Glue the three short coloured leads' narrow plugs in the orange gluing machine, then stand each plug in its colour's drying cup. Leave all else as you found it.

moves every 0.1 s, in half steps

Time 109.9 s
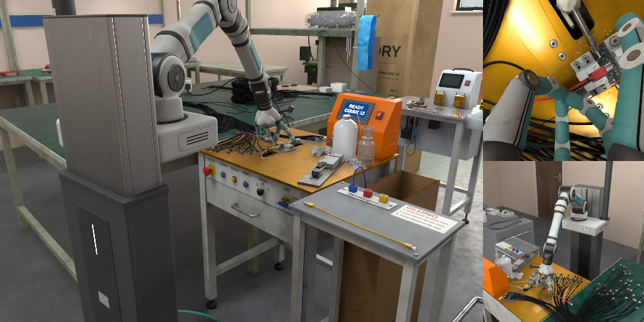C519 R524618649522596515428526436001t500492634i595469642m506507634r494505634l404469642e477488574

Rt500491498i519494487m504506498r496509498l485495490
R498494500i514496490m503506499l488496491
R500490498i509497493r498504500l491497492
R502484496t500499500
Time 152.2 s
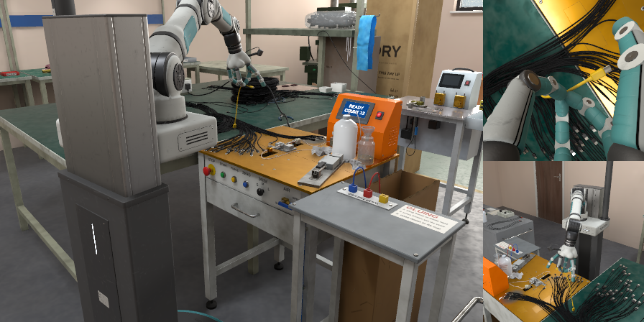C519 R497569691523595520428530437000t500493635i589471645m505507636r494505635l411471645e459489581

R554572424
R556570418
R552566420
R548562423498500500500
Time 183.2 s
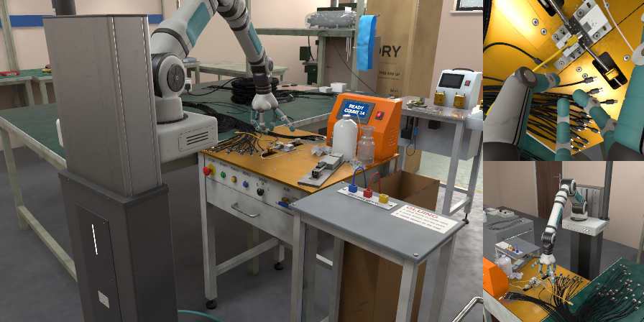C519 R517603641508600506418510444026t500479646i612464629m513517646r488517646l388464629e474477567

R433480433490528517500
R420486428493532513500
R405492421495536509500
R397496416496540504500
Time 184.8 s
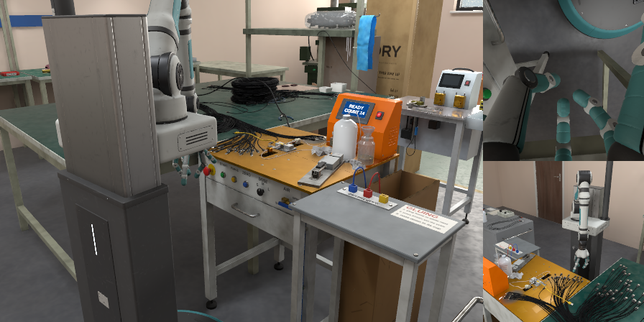C519 R448631585500600500408500538026t500479646i613464629m513517646r487517646l388464629e446465564

R509588505
R517564512
R522536516
R522516518
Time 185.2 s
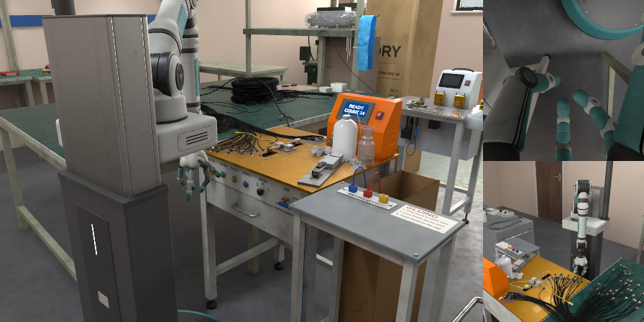C519 R451643588500600500408500539026t500479646i613464629m513517646r487517646l388464629e450479576

R520504514
R515498510
R511498507
R507498507l496498496
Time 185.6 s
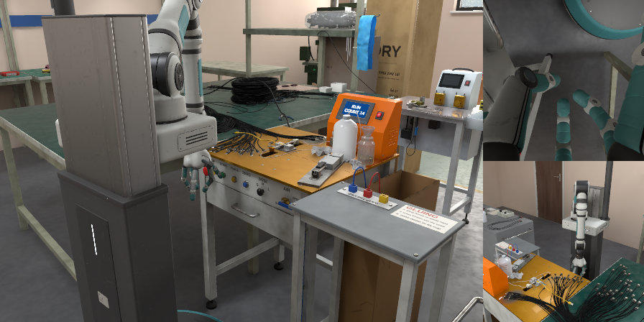C519 R454643590500600500408500539026t500479646i613464629m513517646r487517646l392466634e452480576

hold
hold
R498496496l493497494
R491494491l492497493
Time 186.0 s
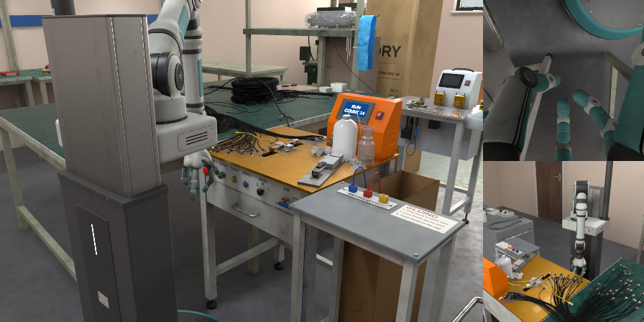C519 R454643590500600500408500539026t500479646i613464629m513517646r487517646l392465634e452480576

R482488486l491496492
R478476480
R475456476l493498493
R475436476l499500499
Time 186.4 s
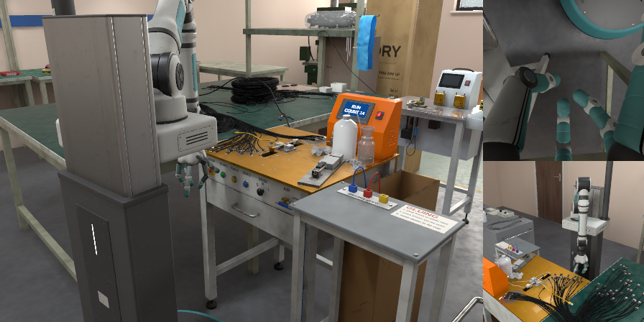C519 R449637586500600500408500539026t500479646i613464629m513517646r487517646l384462626e448475573

R484412486l501501501
R500396496l503501503
R520392514l500500501
R537398530498502500500
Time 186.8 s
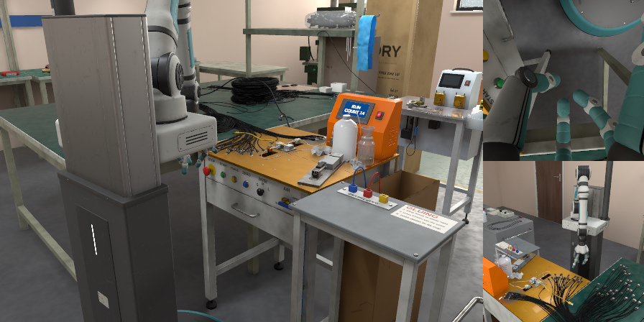C519 R450615587500600501408500539026t500479646i613464629m513517646r488517646l388463630e446458555

R557412548498506500500l499500499
R575430563500508500500
R590448571500514500500
R596462574500518500500
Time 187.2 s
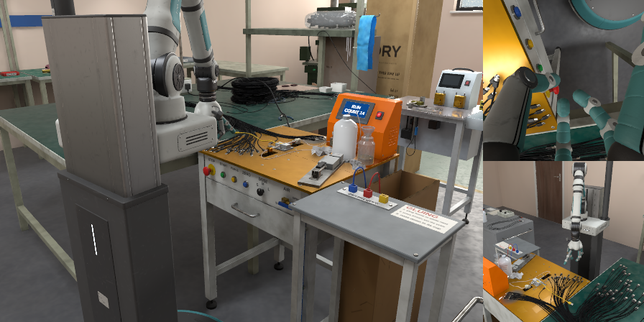C519 R467602601500600500411500546026t500479646i613464629m513517646r487517646l387463629e451454546

R600474574498520496500
R598480572495522492500
R594486569493522487500
R587492563490522481500
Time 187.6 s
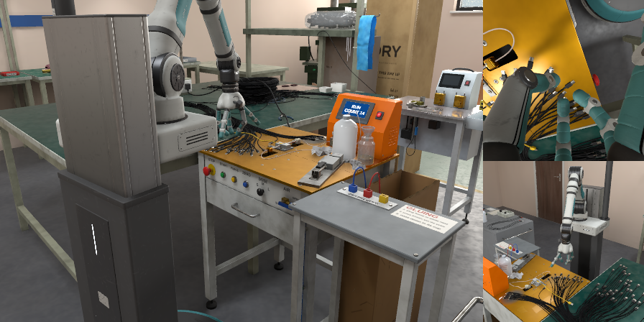C519 R487598616506600495420508560026t500479646i613464629m513517646r487517646l387463629e459459553

R579496562487520475500
R573500561483518472500
R571502559481516470500
R568504557481516470500
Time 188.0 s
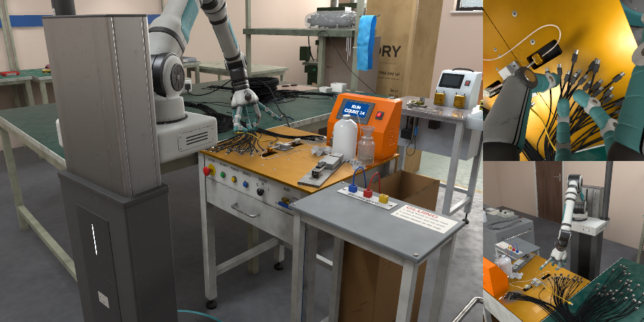C519 R504598629524595480433531567026t500479646i613464629m513517646r487517646l387463629e463471566

R564506554483514472500
R557510548483510476500
R551514543486506481500
R544520538488504485500
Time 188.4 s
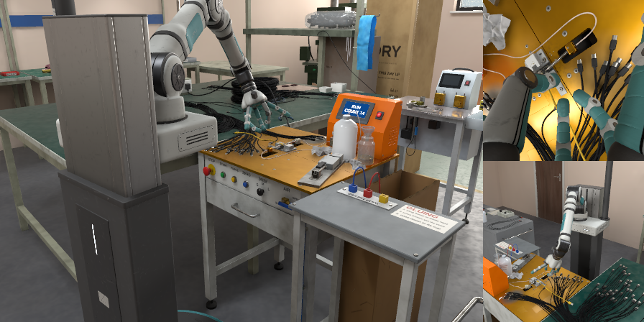C519 R516601640536587467444549567026t500479646i613464629m513517646r487517646l387463629e466488578

R538522532491502487500
R533524529491500489500
R529520523493500493500
R524518518495500494500
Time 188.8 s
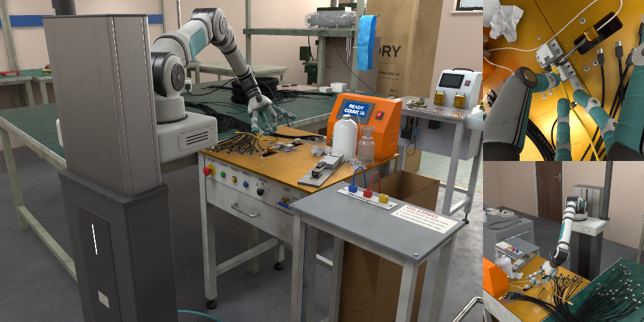C519 R523606646542582461448557564026t500479646i613464629m513517646r487517646l387463629e468503585

R517512512498498496500
R509506507498498496500
R504500502
hold
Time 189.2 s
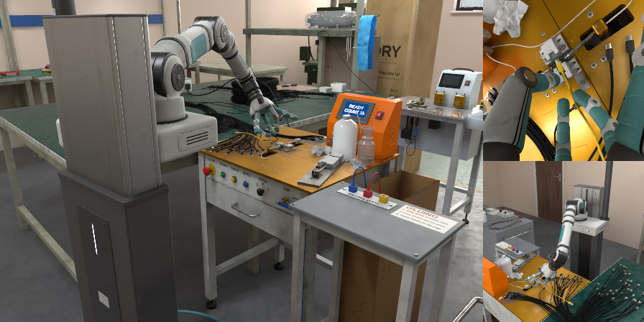C519 R525607648544581460449559563026t500479646i613464629m513517646r487517646l387463629e469509587

hold
hold
R504502496
R505508493
R509516489
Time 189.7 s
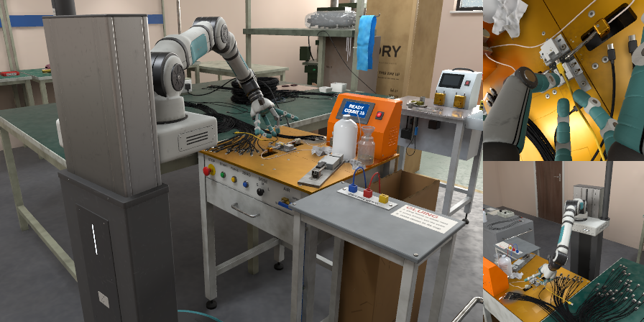C519 R526609647544581460449559563026t500479646i613464629m513517646r487517646l387463629e469510587

R513520487
R513522487
R507520491
R504518496
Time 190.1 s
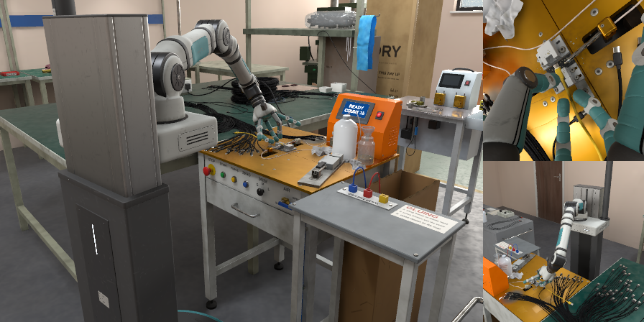C519 R528614646544581460449559563026t500479646i613464629m513517646r487517646l387463629e470512587

R502514496
R502510496500502500500
R500506496
R500502498
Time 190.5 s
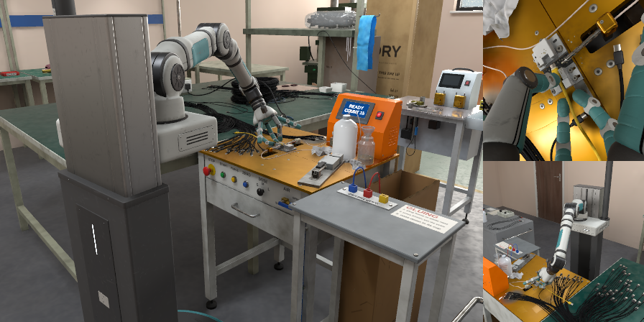C519 R528616645543581460449559563026t500479646i613464629m512516646r487517646l387463629e471514587

hold
Rm500501501
Rt500501500m500500501r501499500
Rt500505500m498498501r503496500
Rm497497500
Rt500505500m497497500r503496500
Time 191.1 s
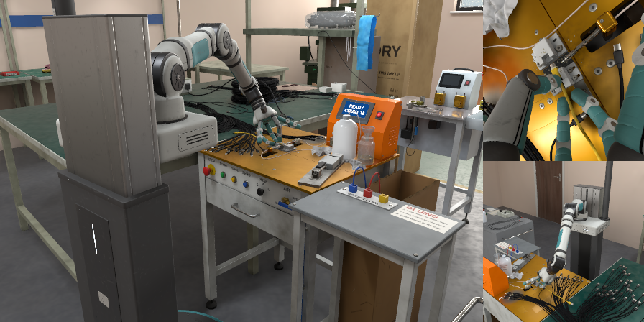C519 R528616645543581460449559563019t500483647i613464629m511514647r489514647l387463629e471514587

Rt500505500m497496500r503496500
Rt500505500m497496500r503496500
Rt500505500m497496500r503496500
Rt500505500m497496500r504495500
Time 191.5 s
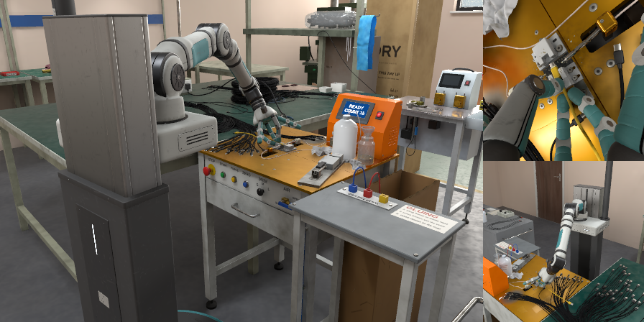C519 R528616645543581460449559563009t500489647i613464629m508510647r492510647l387463629e471514587

Rt500505500m496496500r504495500
Rt500505500m495495500r505494501
Rt500504499m494494501r506493500
Rt500501499m493493499r506492498
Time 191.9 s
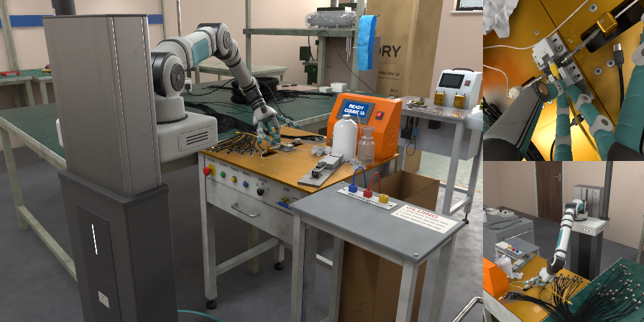C519 R528616646543581460449559563003t500492648i613464629m508507650r493507651l387463629e471514587

Rt500504498m493494497r505495497
Rt500508496i497501503m492493494r508493494l503501503
Ri496501504l505502504
Ri495502504l505501504
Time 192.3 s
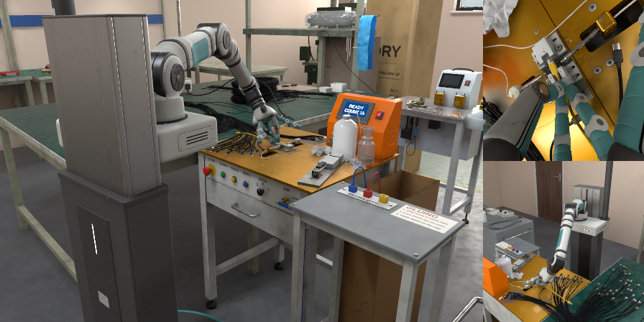C519 R528616646543581460449559563000t500494647i611464631m507506650r493506650l390464631e471514587

Ri495502504l504501503
Ri496501503l505501504
Ri496501503
hold
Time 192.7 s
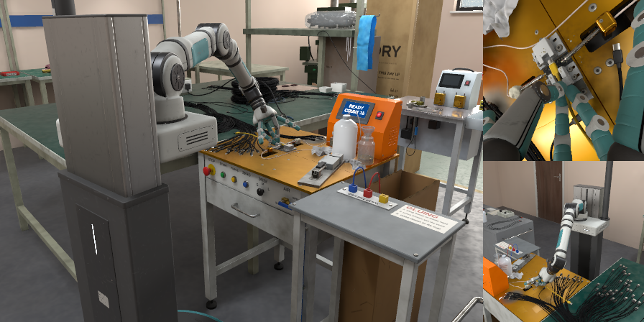C519 R528616646543581460449559563000t500494647i605466635m506506650r493506650l395466636e471514587

hold
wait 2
R502498496
R502494496
R502488496l501501500
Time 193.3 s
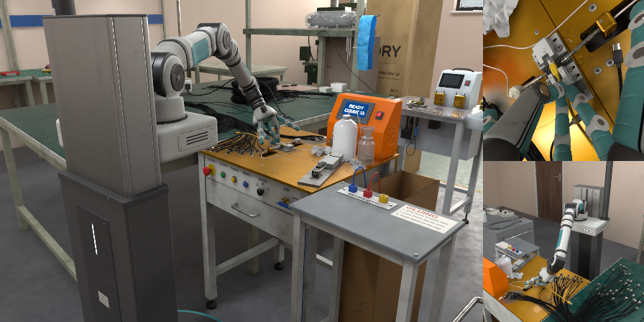C519 R528615646543581460449559563000t500494647i603466637m506506650r493506650l397466637e471514587

R502482496
R502476496
R501472494
R502468496
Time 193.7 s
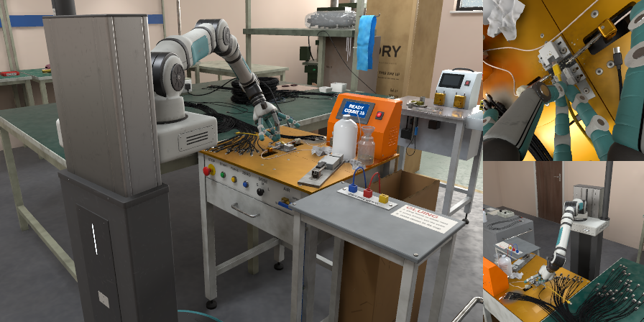C519 R528611645543581460449559563000t500494647i603466637m506506650r493505650l398467637e471511586

R500466498t500508495i498501502m493493494r509492494l501500501
R500466498i497501502m492492494
R500466498t500509494i496501503m492491493r509491493l502501502
R500478496t500510494i496501502m491491493r510490493l504501503
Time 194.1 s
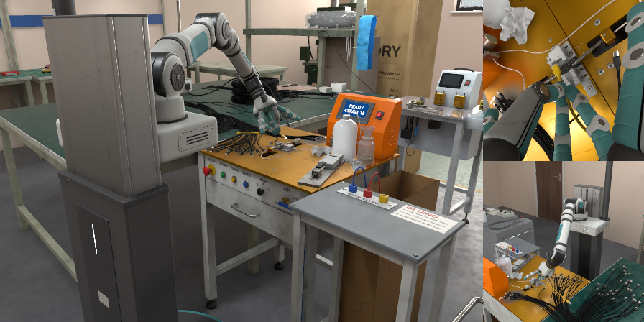C519 R528604645543581460449559563000t500494647i601467639m506505649r494505650l399467638e470506585

Rt500511493i496501503m491490492l505502503
R500498498t500512493i496501502m490490492r511489492l506502503
Rt500513492i495502503m490489491r511488491l505502503
Rt500514492m489489491l505501503
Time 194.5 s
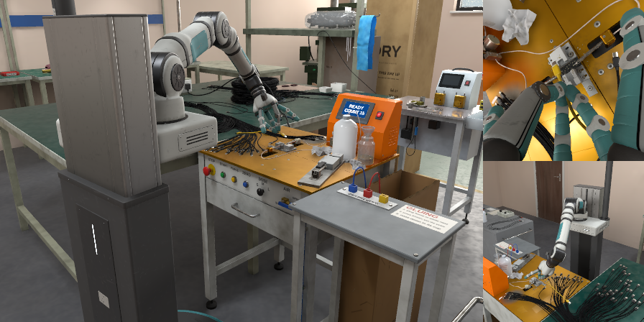C519 R528604645543581460449559563000t500495647i595469642m506505649r494505650l405469642e470506585

Ri496502502l504501503
Ri496501502r512488491l504501502
Ri496501502m489488491
R498490498502500500500t500516489i499500500m487485489r514485489l501500500
